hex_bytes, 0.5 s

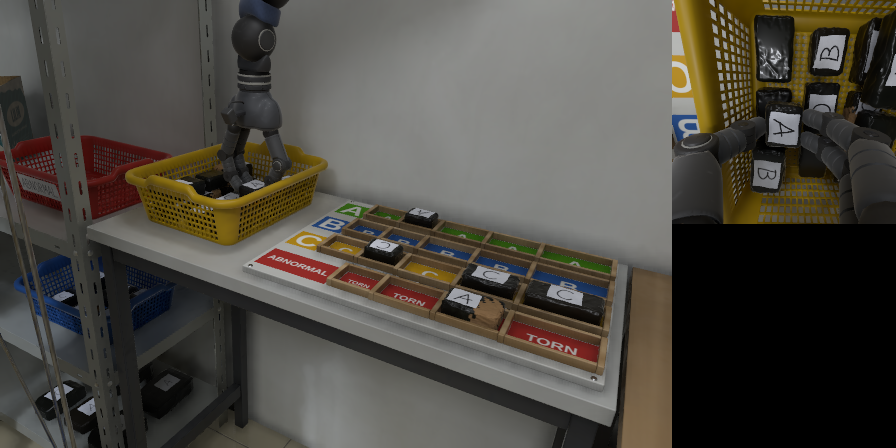R -138 332 964, 0 100 0, -85 0 53, 40, tips 0 -32 177, 15 31 178, -15 30 178. Base. Camera 398, 2 39 92, 100 -5 0

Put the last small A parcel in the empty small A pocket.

79E7494A880C807588D55800800800800800800800800800800800800
